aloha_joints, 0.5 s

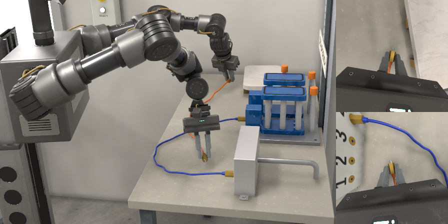R joints 115 -4 -134 92 -68 21 80, 542 -157 48, 5 -39 -92, -99 -11 -1, 17. L joints 100 33 -118 48 -71 -3 -17, 694 529 53, 23 35 -91, 84 -55 0, 17. Torso joints 641. Base. Camera 493 -1485 771, -4 92 -40, 100 2 -6
[1.739, 0.584, -2.053, 0.838, -1.241, -0.046, -0.302, 0.15, 2.009, -0.062, -2.345, 1.605, -1.192, 0.364, 1.392, 0.15, 0.641, 0.000, 0.000, 0.000]

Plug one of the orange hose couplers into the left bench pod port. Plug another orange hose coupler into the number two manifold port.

[1.825, 0.648, -1.973, 1.354, -1.185, -0.111, -0.423, 0.00, 2.066, 0.107, -2.260, 1.823, -1.134, 0.063, 0.918, 0.00, 0.641, 0.000, 0.000, 0.000]
